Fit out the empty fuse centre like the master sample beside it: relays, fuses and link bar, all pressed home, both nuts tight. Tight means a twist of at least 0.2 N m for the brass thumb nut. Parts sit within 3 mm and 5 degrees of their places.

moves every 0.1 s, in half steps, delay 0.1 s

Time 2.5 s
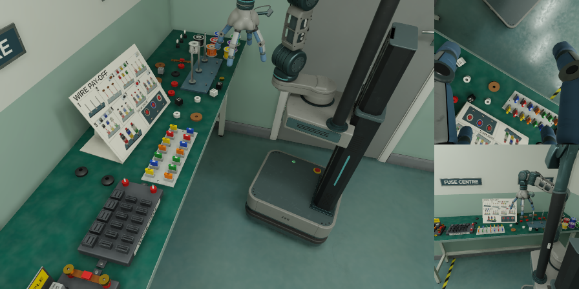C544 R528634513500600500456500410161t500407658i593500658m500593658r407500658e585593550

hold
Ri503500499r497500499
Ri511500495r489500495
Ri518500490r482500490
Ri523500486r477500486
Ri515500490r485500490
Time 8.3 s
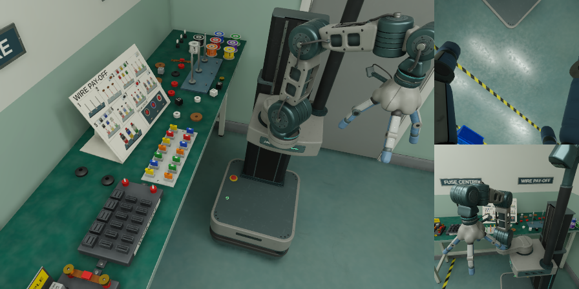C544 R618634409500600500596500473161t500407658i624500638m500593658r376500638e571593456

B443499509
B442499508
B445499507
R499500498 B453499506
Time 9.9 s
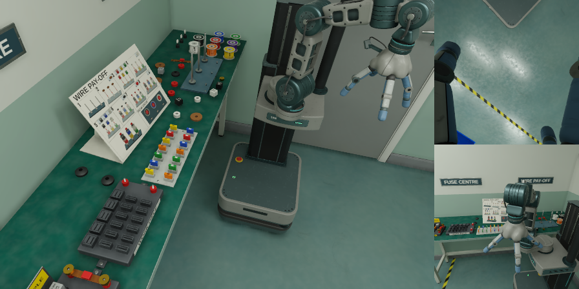C544 R630634447500600500597500475161t500407658i624500638m500593658r376500638e583593495

hold
Re492500491
Rt500502500m500498500
R470508504500514500500t500512500m500488500
R432520508500532500500e441500529
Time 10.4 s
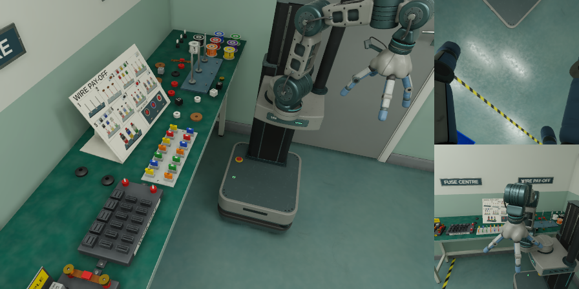C544 R630634447500600500597500475161t500407658i624500638m500593658r376500638e582593494

R398528513500546500500t500511500m500489500
R379532516500554500500t500511499m500490499
R377536517500558500500t500511500m500489500
R375536516500558500500t500511500m500489500
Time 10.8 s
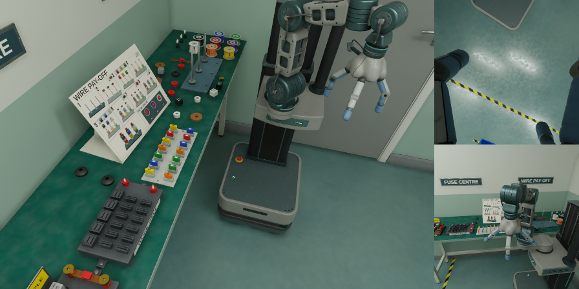C544 R612639449500600500585500447138t500422658i624500638m500579658r376500638e568594503

R372536516500558500500t500512500m500489500
R375536516500558500500t500511500m500489500
R375536516501560502500t500511500m500489500
R375536516501560502500t500512500m500489500e481506553
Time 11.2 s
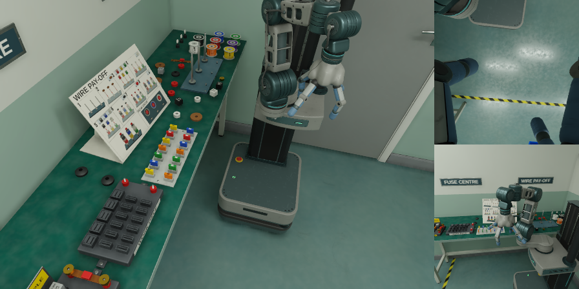C544 R585647453500600500555499417110t500437658i624500638m500566658r376500638e557596518

R377536520500558500500t500512500m500489500e478502549
R378534527500558500500t500512500m500488500e491502546
R384534545500560500500t500512500m500488500
R395536564500560500500t500512500m500488500
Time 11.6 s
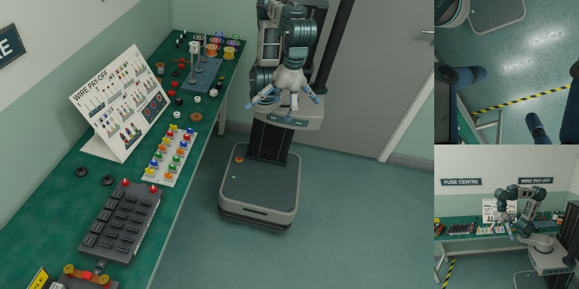C544 R559655457500600500515500401083t500452658i624500638m500553658r376500638e553597529

R414534588500556500500t500513500m500487500e504520582
R443526582501542502500t500506500m500487500e502522573
R475512546t500506500m500489500
R498502510501504502500t500507498i499500501m500490497r501500501
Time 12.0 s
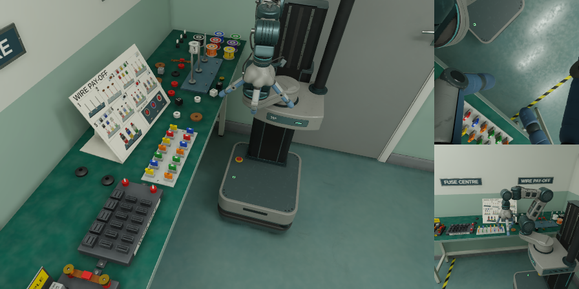C544 R541662473501600500476500403053t500466658i624500638m500538658r376500638e555600544

Rt500502500i500500499m500498500r500500499
Ri500500499m500499500r500500499
Rt500498501i501500499r499500499
hold
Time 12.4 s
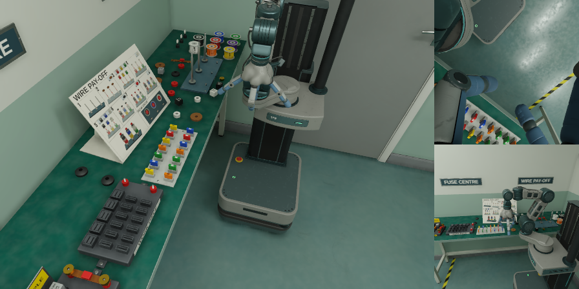C544 R541663475500600500474500403043t500469657i623500638m500532657r377500638e555601545

R497500500
R477498516500508500500
R443496538500520500500
R414492559500532500500
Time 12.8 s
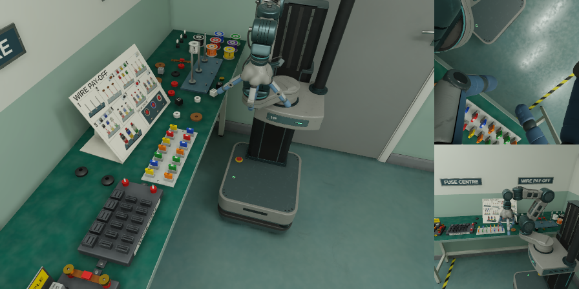C544 R539662475500600500472500404044t500469658i625500637m500531657r375500637e556601545

R402492569500538500500
R396492571500538500500
R393492574500540500500
R396492579500542500500
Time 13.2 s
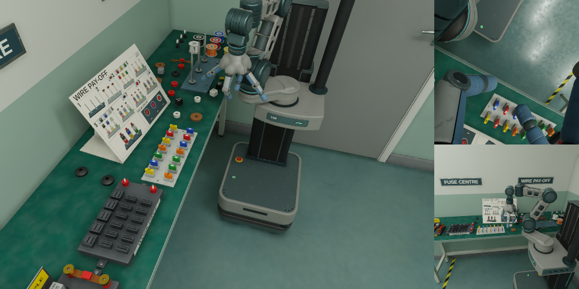C544 R520661489501600500450500414044t500469658i625500637m500531657r375500638e561600547

R404492585501542502500
R425492599500544503500
R450494613500548503500e511500520
R478496623501548502500
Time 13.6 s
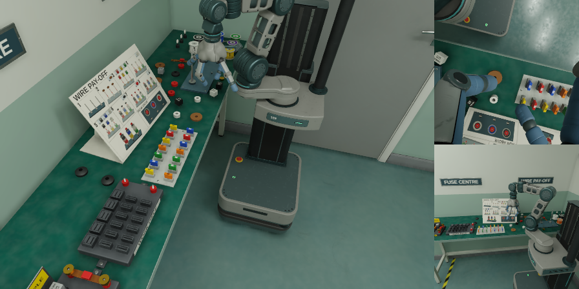C544 R500659507501600500426501433044t500469658i625500638m500531657r375500638e561597545

R505498627501544502500
R522500626501542502500
R529500625501542502500
R528516621502542499500
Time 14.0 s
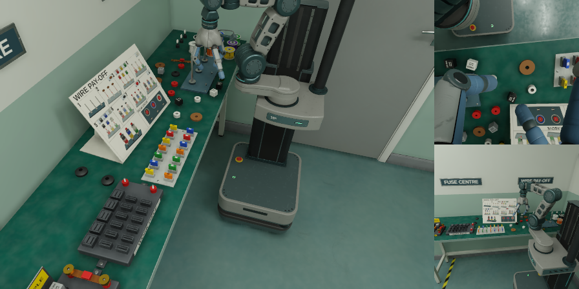C544 R499659533500600499408500460044t500469658i625500638m500531657r375500638e569599550

R526540612502538499500
R521570586500530500500
R513594554500518500500e508498509
R506594523503508500500
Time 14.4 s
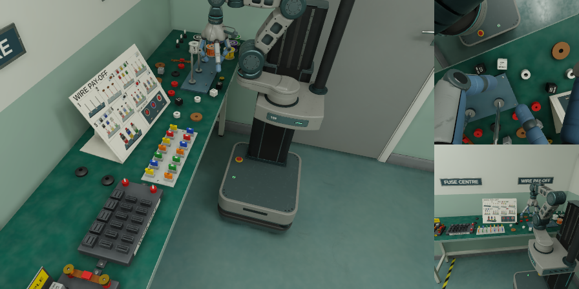C544 R505667556500600499401500486044t500469658i625500638m500531657r375500638e576601549

R503580507
R502550499
R500520497
R499504498
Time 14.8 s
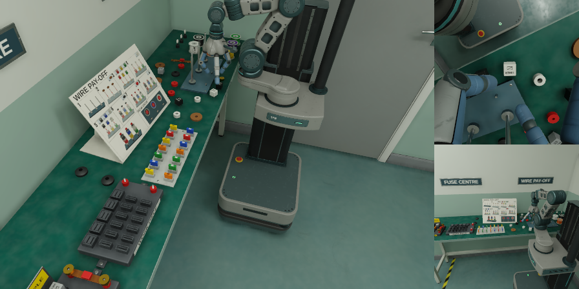C544 R506683560500600500400500490044t500469658i625500638m500531657r375500638e575600551

hold
hold
hold
Re494502474
Re490502449
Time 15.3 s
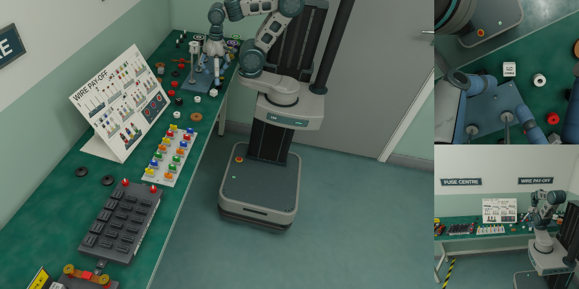C544 R505684559500600500401500490044t500469658i625500638m500531657r375500638e575600551

Re488502440
Re485502443
Re480500444
Re479498445
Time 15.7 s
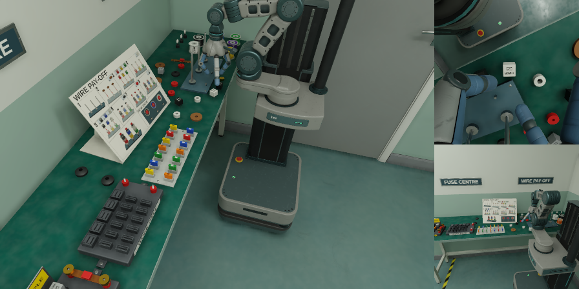C544 R505684559500600500401500490044t500469658i625500638m500531657r375500638e573600540

Re476496448
Re475496450
Re472494453
Re472492456
